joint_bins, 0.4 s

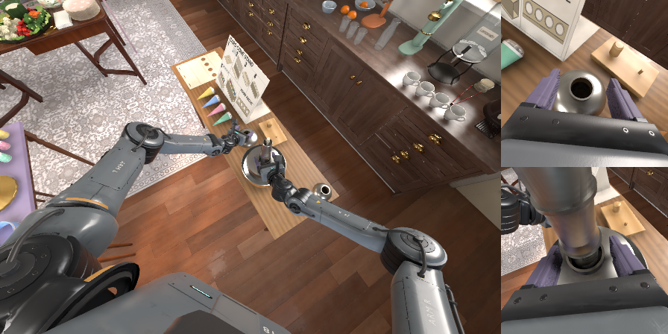R joints 61 18 -112 88 14 -35 -103, 531 100 980, 66 57 -50, 65 -76 0, 75. L joints 61 32 -119 60 12 -26 -73, 678 275 883, 82 -5 -57, -6 -100 0, 74. Torso joints 589. Head 25 69. Camera 211 24 1697, 33 15 -93, 42 -91 0

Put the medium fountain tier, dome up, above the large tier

132 152 122 165 140 114 118 204 113 107 131 85 130 145 134 200 128 128 128
